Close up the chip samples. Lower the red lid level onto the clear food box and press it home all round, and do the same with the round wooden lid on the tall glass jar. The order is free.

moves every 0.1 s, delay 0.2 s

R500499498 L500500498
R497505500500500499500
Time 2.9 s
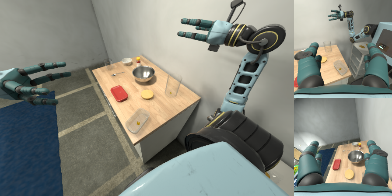C549 R542526362430508571570529565112t519434631i519566631m481566631r481434631e585593299 L434542303596509525525498403112t519566631i519434631m481434631r481566631e396581228

R492515503499500497500
R485530508498501495500
R479544513496501492500
R474553516496502490500
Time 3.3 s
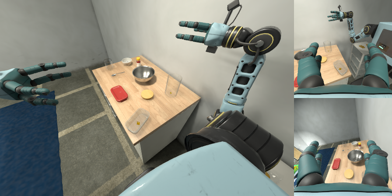C549 R540530363431511571571528565112t519434631i519566631m481566631r481434631e584595298 L434542303596509525525498403112t519566631i519434631m481434631r481566631e396581228

R472558517495502490500
R471559516495502489500
R471560516495501489500 L500499498
R472560515495501489500
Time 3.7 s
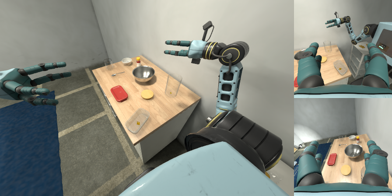C549 R531549369434522572575523562112t519434631i519566631m481566631r481434631e583601291 L434542303596509525525498403112t519566631i519434631m481434631r481566631e396581228

R472561514495501489500
R473562512495502489500e495507490
R473563510495502489500e494508492
R474564507495502489500e493508493
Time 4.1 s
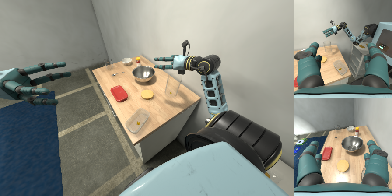C549 R521570375439534571578516560112t519434631i519566631m481566631r481434631e582603287 L434542303596509525525498403112t519566631i519434631m481434631r481566631e396581228

R474564505495501489500e493507494
R475565503495501489500e491507495
R476565501495501489500e489508496
R476565500495502490500
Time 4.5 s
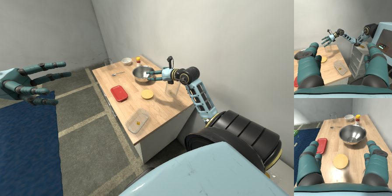C549 R512592377445546570581510558112t519434631i519566631m481566631r481434631e580606284 L434542303596509525525498403112t519566631i519434631m481434631r481566631e396581228

R476565500495502490500
R478558500496501490500
R482548500497501492500
R488532499498501494500
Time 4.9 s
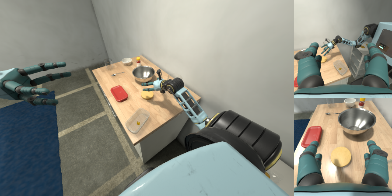C549 R504616378453556568583502556112t519434631i519566631m481566631r481434631e575608283 L434542303596509525525498403112t519566631i519434631m481434631r481566631e396581228

R494517499
hold
hold
hold
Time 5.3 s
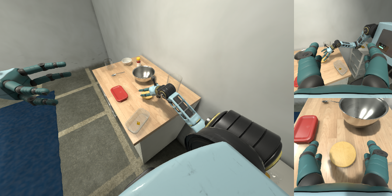C549 R502622378456559568584500555112t519434631i519566631m481566631r481434631e573610283 L434542302596509525525498403112t519566631i519434631m481434631r481566631e396581228

hold
hold
hold
R501498498
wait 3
R500500500
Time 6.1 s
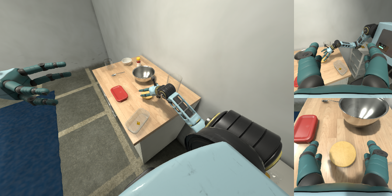C549 R502622378456559568584500555112t519434631i519566631m481566631r481434631e573610283 L434542302596509525525498403112t519566631i519434631m481434631r481566631e396581228

R498506502
R496512505e492503501
R493521509e488504503
R491527512t500501500i500499500m500499500r500501500e486504504
R492527511t500506502i500491503m500491503r500509503e487503505
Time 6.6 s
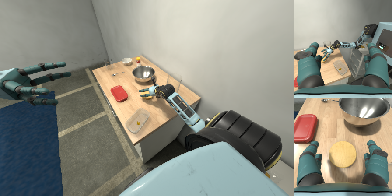C549 R501626380456559567584500555112t519434631i519566631m481566631r481434631e571610284 L434542303596509525525498403112t519566631i519434631m481434631r481566631e396581228

R494523509t500501500i500499500m500499500r500501500e490503505
R497514505t500507502i500489503m500489503r500511503e493502503
Rt500498499i500503499m500503499r500497499
Rt500498499
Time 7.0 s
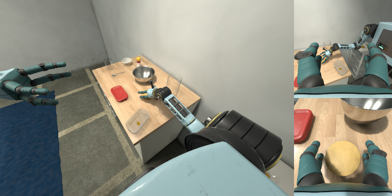C549 R498634383456559567584500555107t519438632i519561633m481561633r481439633e568611285 L434542302596509525525498403112t519566631i519434631m481434631r481566631e396581228

Rt500502499i500500498m500506498
Rt500510500i500492499
Rt500511499i500491499r500498499
R500499499t500501500i500498501m500495501r500504501
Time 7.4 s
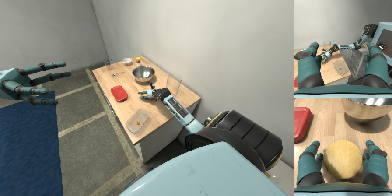C549 R498634384456559568584500555101t519442632i519559632m481564632r481436632e567611285 L434542302596509525525498403112t519566631i519434631m481434631r481566631e396581228

Rt500510501i500483502m500476503r500524503
Rt500502500i500497500m500491500r500509500
Ri500501498m500499498
R500499499t500500499i500503499m500499500r500501500
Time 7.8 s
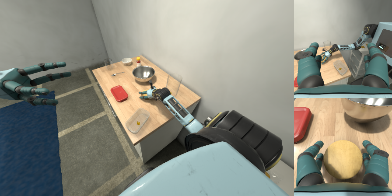C549 R498634384456559568584500555080t519451632i519547633m481557632r481443633e567611285 L434542302596509525525498403112t519566631i519434631m481434631r481566631e396581228

Rt500513500i500481500m500479503r500521503
Rt500526499i500461497m500459501r500539501
Rt500525498i500460494m500455499r500544499
Rt500486499i500517498m500495498r500505498
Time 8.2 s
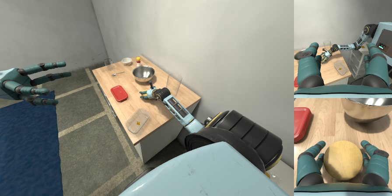C549 R498634384456559568584500555068t519458632i519541633m481556632r481445632e567611285 L434542302596509525525498403112t519566631i519434631m481434631r481566631e396581228

Rm500495498r500505498
Rt500479500m500493498r500506498
Rr500508499
Rm500491500r500509500
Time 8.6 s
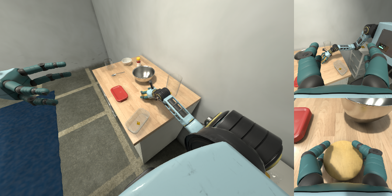C549 R498634384456559568584500555073t519453631i519542632m481556630r481444630e567611285 L434542302596509525525498403112t519566631i519434631m481434631r481566631e396581228

R500498499m500490501r500510501
R500492499i500501500
R500484499m500488502r500511502
R500470499r500512502
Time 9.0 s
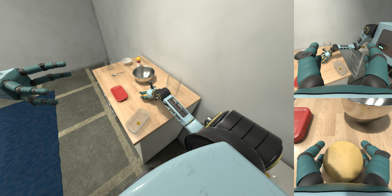C549 R498634384456559568584500555085t519449631i519551631m481556629r481445629e567611285 L434542302596509525525498403112t519566631i519434631m481434631r481566631e396581228

R501461499m500487502
R501467499m500486503r500513503
Rm500485503r500514503
R500493499m500485503r500514503
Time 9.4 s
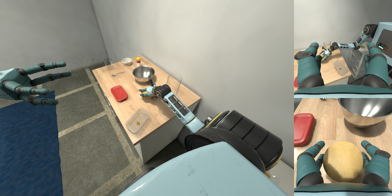C549 R498625384456559568584500555086t519449631i519551631m481555629r481445629e568610288 L434542302596509525525498403112t519566631i519434631m481434631r481566631e396581228

Rm500484502r500515502
Rm500483502r500516502
Rm500482502r500517502
R502494499m500481502r500518502
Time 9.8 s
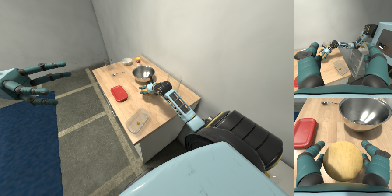C549 R498622384456559568584500555086t519449631i519551631m481555630r481445630e568610288 L434542302596509525525498403112t519566631i519434631m481434631r481566631e396581228

R505484499500502500500
R509470500500504500500m500480502r500519502e498498507
R513456501500506500500m500479502r500520502e496497511
R516446501500508500500m500478502r500521502
R518441501501509500500r500522502
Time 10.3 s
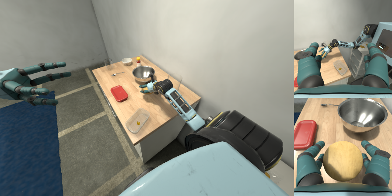C549 R500614384458559569586500552086t519449631i519551631m481555631r481445630e568609290 L434542302596509525525498403112t519566631i519434631m481434631r481566631e396581228

R521440502501510500500m500477501
R525441503501510500500m500476501r500523502e505483526
R534450504500511501500m500476501e514481522
R545465505501511501500m500475501r500524501
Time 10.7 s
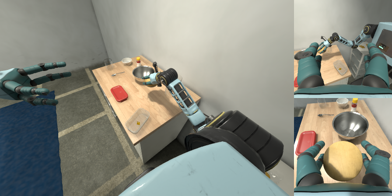C549 R507595385466558574591500542086t519449631i519551631m481555631r481446631e569605297 L434542302596509525525498403112t519566631i519434631m481434631r481566631e396581228

R554481506501511500500m500474501
R559496507501510500500r500525501
R560505508500510500500m500473501e515502481
R561510508500510500500m500472500r500526501e512505479
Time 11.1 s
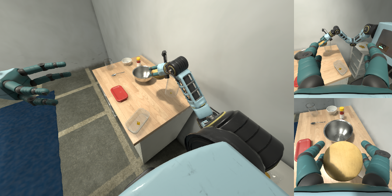C549 R524586388474558578595500531086t519449631i519551631m481555631r481446631e576601297 L434542302596509525525498403112t519566631i519434631m481434631r481566631e396581228

R556511507500509499500e509505481
R547510506501507499500m500471500r500527501
R533507504501505499500
Rm500470500r500528501
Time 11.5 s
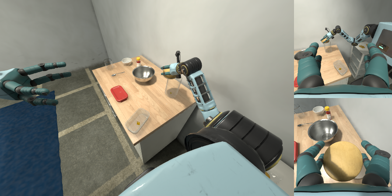C549 R541589390481558580597500523086t519449631i519551631m481555631r481446631e579603291 L434542302596509525525498403112t519566631i519434631m481434631r481566631e396581228

Rr500529500
R502499499500501500500m500469499
Rm500468499r500530500
hold
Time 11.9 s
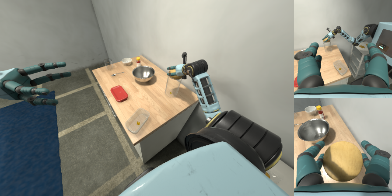C549 R547591392484557580598500519086t519449631i519551631m481555631r481446631e580603289 L434542303596509525525498403112t519566631i519434631m481434631r481566631e396581228

R500499498m500467499r500531500
hold
Rm500466499
R499499497m500465498r500532500
hold
Rm500464498r500533499
hold
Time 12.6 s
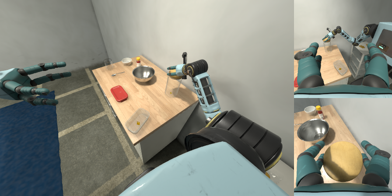C549 R547591391484557580598500519086t519449631i519551631m481554631r481446631e580603289 L434542302596509525525498403112t519566631i519434631m481434631r481566631e396581228

Rm500463498r500534499
hold
Rm500462497r500535499
hold
Rm500461497r500536499
hold
Rm500460497
Rr500537498
Rm500459497
Rr500538498
